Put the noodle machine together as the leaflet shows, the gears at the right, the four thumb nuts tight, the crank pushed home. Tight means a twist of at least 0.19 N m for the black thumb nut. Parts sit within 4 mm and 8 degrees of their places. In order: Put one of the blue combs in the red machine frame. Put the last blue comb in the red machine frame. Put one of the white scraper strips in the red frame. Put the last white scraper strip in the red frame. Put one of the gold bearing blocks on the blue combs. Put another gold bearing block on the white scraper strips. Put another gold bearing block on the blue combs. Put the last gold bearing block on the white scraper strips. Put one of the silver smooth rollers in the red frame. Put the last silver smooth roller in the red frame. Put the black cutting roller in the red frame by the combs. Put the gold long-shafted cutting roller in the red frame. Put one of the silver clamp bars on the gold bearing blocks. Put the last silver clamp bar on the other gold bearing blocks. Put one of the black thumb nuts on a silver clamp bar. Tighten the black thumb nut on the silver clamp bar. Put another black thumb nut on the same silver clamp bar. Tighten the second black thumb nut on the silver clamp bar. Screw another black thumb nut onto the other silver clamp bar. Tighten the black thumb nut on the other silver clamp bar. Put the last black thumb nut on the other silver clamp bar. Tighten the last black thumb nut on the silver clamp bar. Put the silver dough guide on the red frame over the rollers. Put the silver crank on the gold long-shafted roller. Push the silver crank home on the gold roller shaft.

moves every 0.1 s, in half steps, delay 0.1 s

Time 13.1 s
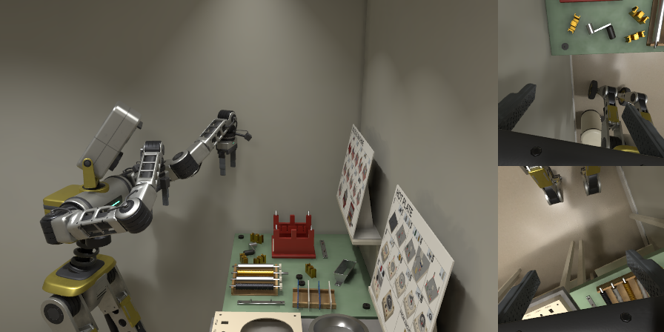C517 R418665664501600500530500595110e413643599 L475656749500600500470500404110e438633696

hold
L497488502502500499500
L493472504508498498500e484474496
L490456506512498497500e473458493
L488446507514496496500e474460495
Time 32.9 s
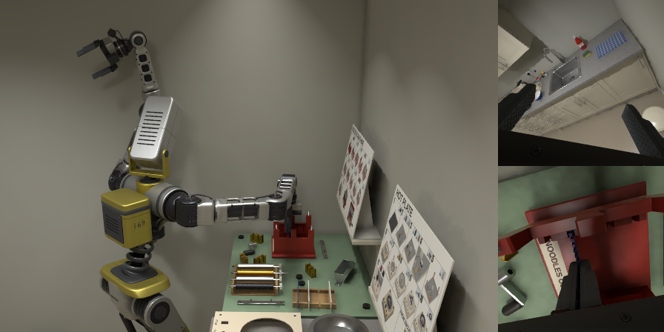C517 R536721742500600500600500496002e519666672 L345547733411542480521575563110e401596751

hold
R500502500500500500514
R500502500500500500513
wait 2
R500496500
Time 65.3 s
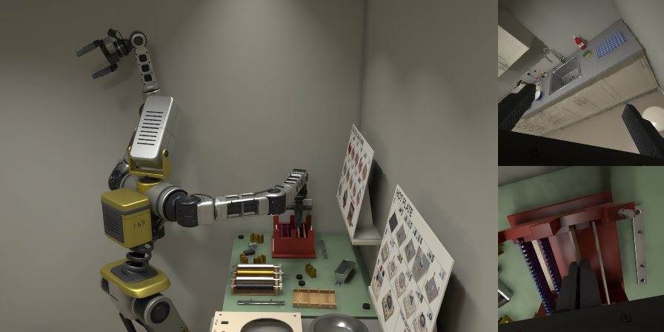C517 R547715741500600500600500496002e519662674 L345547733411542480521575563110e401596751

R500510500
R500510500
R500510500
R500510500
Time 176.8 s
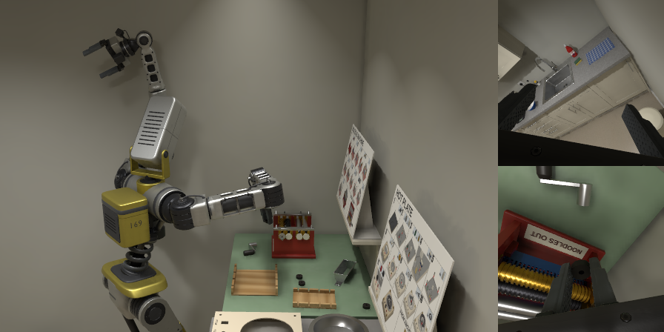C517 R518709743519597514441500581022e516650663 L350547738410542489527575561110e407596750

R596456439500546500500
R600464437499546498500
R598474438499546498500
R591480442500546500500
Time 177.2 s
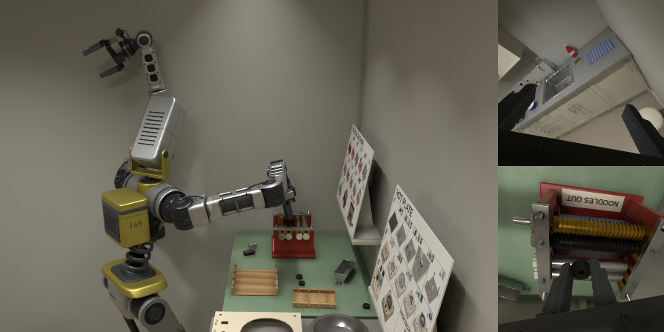C517 R540699729523597507473500596022e516647654 L350547738410542489527575561110e407596750

R574494453500536500500
R554506465499526498500
R531512481499514498500
R512512493499506498500
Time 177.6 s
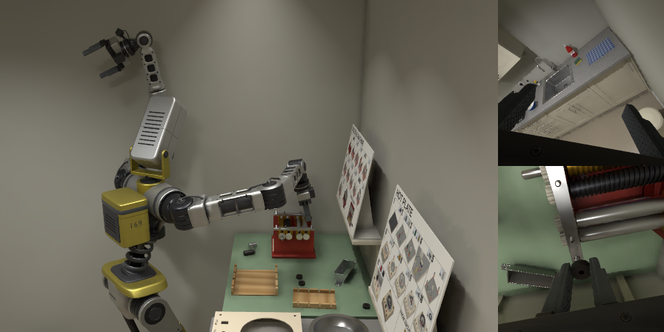C517 R556697718524597500501500600022e516647651 L350547738410542489527575561110e407596750

hold
hold
hold
R500502500
R500504500
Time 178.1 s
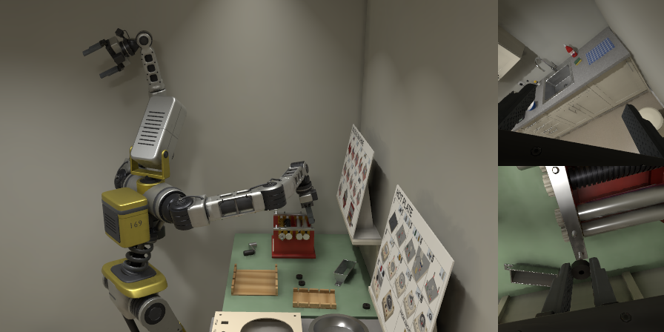C517 R558699717525597499504500600022e516648651 L350547738410542489527575561110e407596750

R500508500
R500510500
R500510500
R500510500
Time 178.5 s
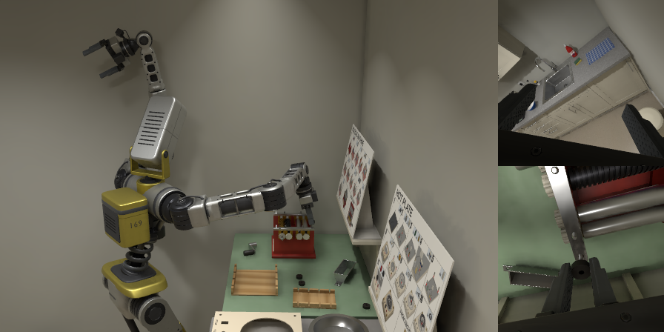C517 R558700717525597499504500600022e517649651 L350547738410542489527575561110e407596750

R500512500
R500512500
R500510500
R500508500
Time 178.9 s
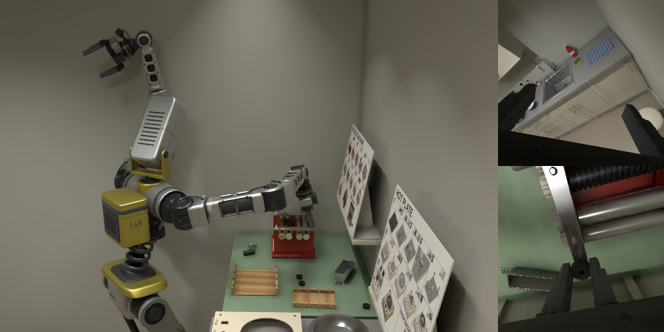C517 R558703717525597499504500600022e517650651 L350547738410542489527575561110e407596750

R500506500
hold
hold
R502502499500500500514
R502502499500500500508
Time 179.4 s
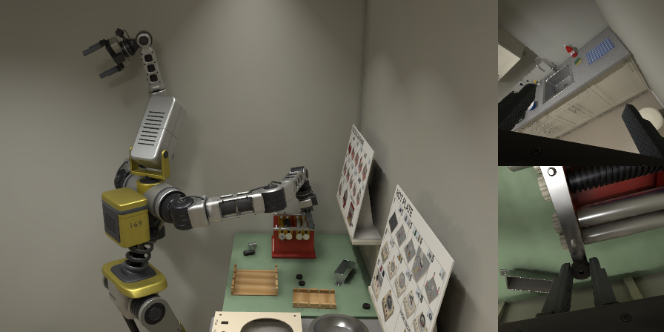C517 R558704717525597499504500600022e517650651 L350547738410542489527575561110e407596750

hold
hold
R495500499
R484500493
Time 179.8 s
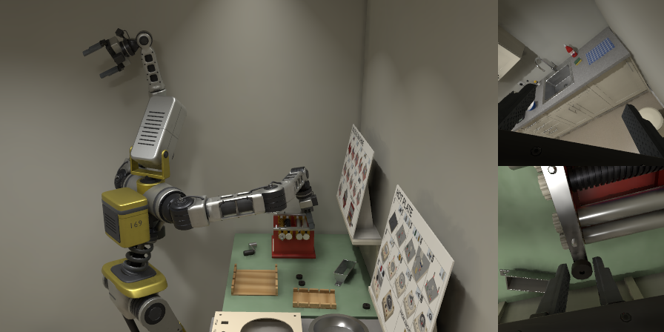C517 R558704717525597499504500600030e517650651 L350547738410542489527575561110e407596750

R487500489
R515500493
R536500497
R530500507
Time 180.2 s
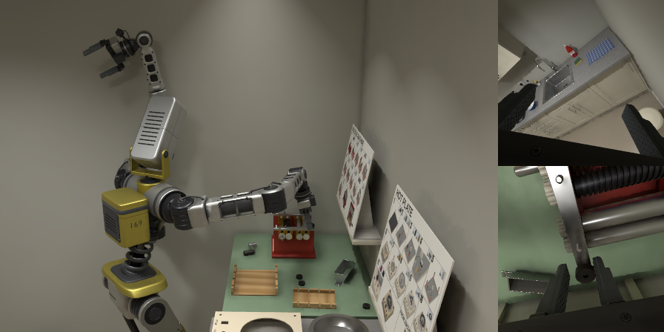C517 R557704717525597500503500600031e517650649 L350547738410542489527575561110e407596750

R508500516
R472500515e499488505
R455498504
R469498491
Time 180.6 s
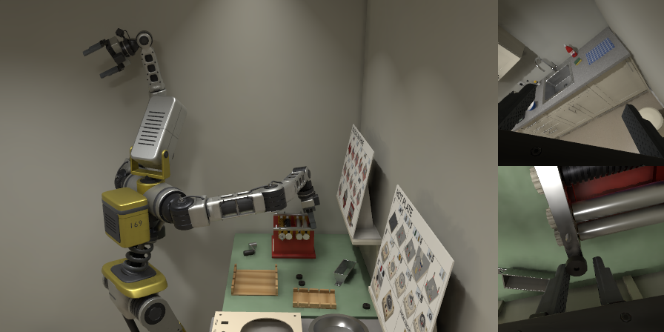C517 R559704718525597498504500600031e517650652 L350547738410542489527575561110e407596750

R498500480
R530502484
R545502496
R533502508
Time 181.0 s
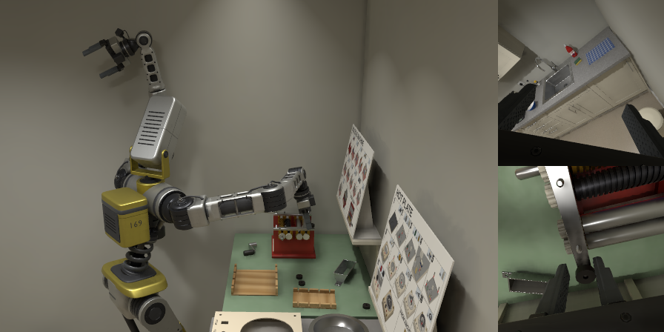C517 R557704717525597500503500600031e517649650 L350547738410542489527575561110e407596750

R505500516
R472500515
R457500503500500500500
R469500491
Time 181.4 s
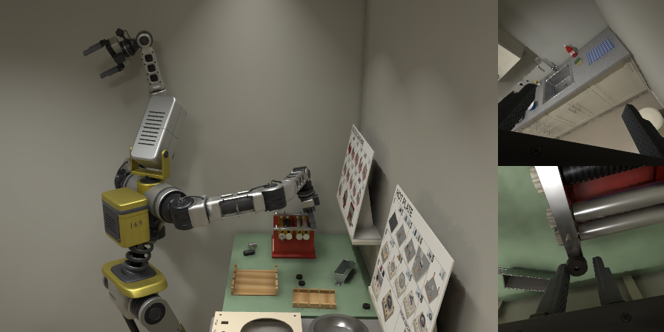C517 R559704718525597499504500600031e517650652 L350547738410542489527575561110e408596750

R496498481
R530500484
R545500496
R533502508
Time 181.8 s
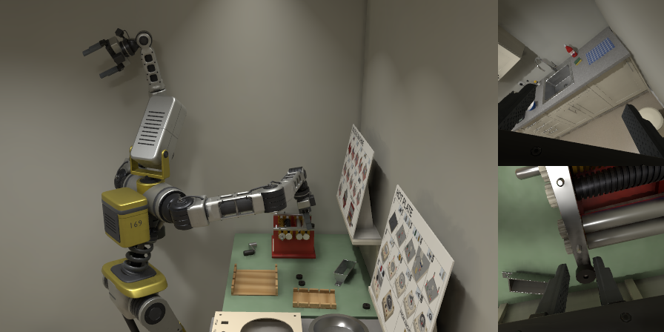C517 R557704717525597500503499600031e517650650 L350547738410542489527575561110e407596750

R505502516
R470500516
R455500504
R469498491
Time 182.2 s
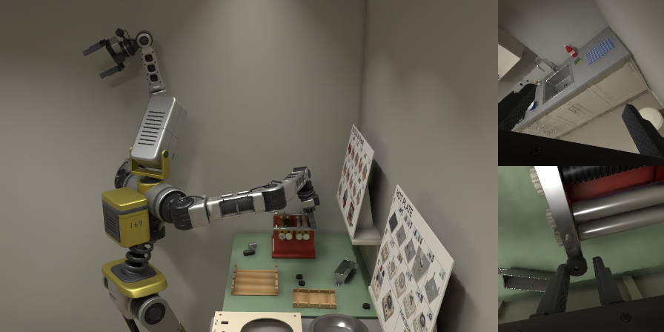C517 R559704718525597498504500600031e517650653 L350547738410542489527575561110e408596750

R498500480
R530500484
R544502495
R532502506
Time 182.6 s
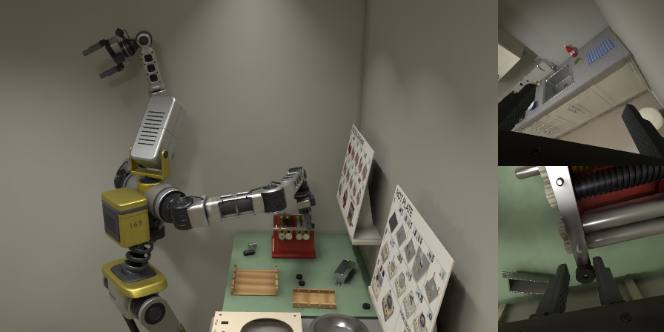C517 R557704717525597500503499600031e517650650 L350547738410542489527575561110e407596750

R506502517
R472500515
R455498504
R469498491
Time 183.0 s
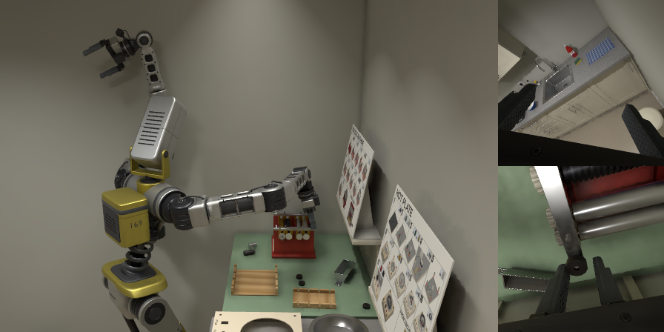C517 R559705718524597499504500600031e517650652 L350547738410542489527575561110e408596750

R498500480
R530502484
R544502495
R532502506
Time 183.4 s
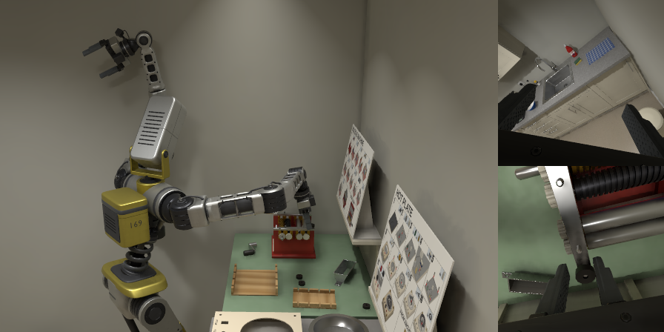C517 R557704717525597500503499600031e517650650 L350547738410542489527575561110e407596750

R506502517
R472500515
R457498503
R469498491
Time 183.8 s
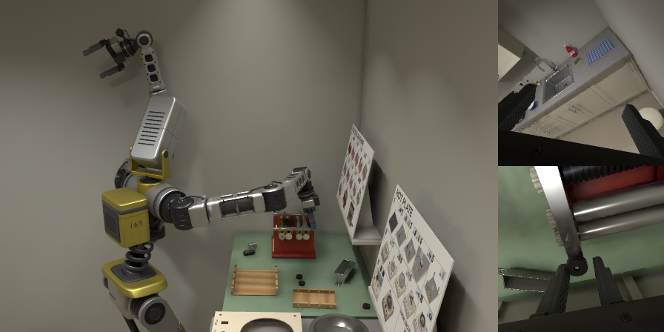C517 R559705718524597499504500600031e517650652 L350547738410542489527575561110e408596750

R496498481
R530500484
R545502496
R532502506
